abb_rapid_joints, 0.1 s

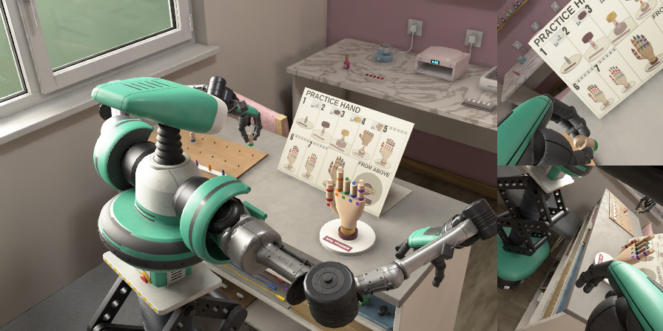R joints 122 95 -100 80 -57 113 82, 330 -529 175, 1 0 -100, -6 100 0, 65, tips 15 7 124, 24 87 126, 7 87 125, -10 41 66, -21 39 60. L joints 113 69 -91 128 71 -78 60, 469 203 183, 0 0 -100, -100 2 0, 11, tips 16 -34 124, 23 -60 125, 6 -59 125, -10 -42 56, -22 -42 51. Torso joints 237. Base. Camera -523 -998 1037, 54 66 -52, 75 -65 -5
T_ROB_R: MoveAbsJ [122.4,95.4,-99.5,79.5,-56.8,112.9,82.4], vmax, fine, tool0;
T_ROB_R: g_MoveTo 65.4;
T_ROB_R: Set_thumb [14.6,6.9,124.0];
T_ROB_R: Set_index [23.7,87.3,125.5];
T_ROB_R: Set_middle [6.7,87.4,125.4];
T_ROB_R: Set_ring [-9.6,40.6,66.2];
T_ROB_R: Set_little [-21.4,39.0,59.7];
T_ROB_L: MoveAbsJ [113.3,69.5,-91.1,128.1,71.0,-77.6,59.7], vmax, fine, tool0;
T_ROB_L: g_MoveTo 10.6;
T_ROB_L: Set_thumb [15.6,-33.9,124.3];
T_ROB_L: Set_index [23.4,-59.8,124.6];
T_ROB_L: Set_middle [6.2,-59.1,125.2];
T_ROB_L: Set_ring [-10.4,-42.3,56.0];
T_ROB_L: Set_little [-21.8,-41.6,51.1];
Set_torso [237.4];
Set_base [0.0,0.0,0.0];

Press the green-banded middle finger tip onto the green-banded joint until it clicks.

T_ROB_R: MoveAbsJ [122.1,95.4,-99.9,79.5,-56.8,112.6,82.2], vmax, fine, tool0;
T_ROB_R: g_MoveTo 65.8;
T_ROB_R: Set_thumb [14.7,6.7,124.0];
T_ROB_R: Set_index [23.7,87.5,125.5];
T_ROB_R: Set_middle [6.7,87.5,125.4];
T_ROB_R: Set_little [-21.2,39.5,59.2];
T_ROB_L: MoveAbsJ [114.7,59.0,-90.0,125.8,71.9,-81.0,66.4], vmax, fine, tool0;
T_ROB_L: g_MoveTo 0.0;
T_ROB_L: Set_thumb [16.3,-45.1,121.0];
T_ROB_L: Set_index [22.6,-55.5,123.4];
T_ROB_L: Set_middle [6.0,-53.1,122.9];
T_ROB_L: Set_ring [-10.1,-42.1,56.2];
T_ROB_L: Set_little [-21.2,-41.1,51.3];
Set_torso [239.7];
Set_base [0.1,-0.1,0.0];
